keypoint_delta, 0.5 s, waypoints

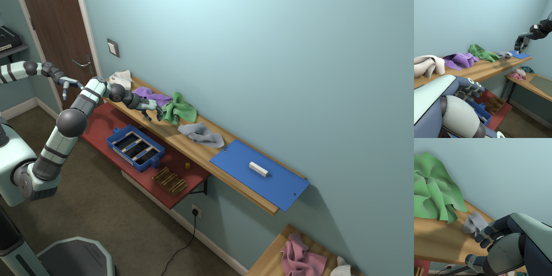R -211 886 1060, 18 98 4, 94 -18 27, 21, tips 13 23 104, 17 56 105, 4 57 105, -11 58 102. L -606 927 1256, 30 46 -84, -94 1 -33, 79, tips 12 6 104, 18 -85 105, 3 -85 105, -11 -85 102. Base. Camera 2116, 1 69 73, 100 -1 0

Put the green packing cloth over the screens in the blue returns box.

R565551583524499501525491487t500500500i500500500m500500500r500500500 L500500500496500499505500502t500500500m500500500r500500500 B500500500
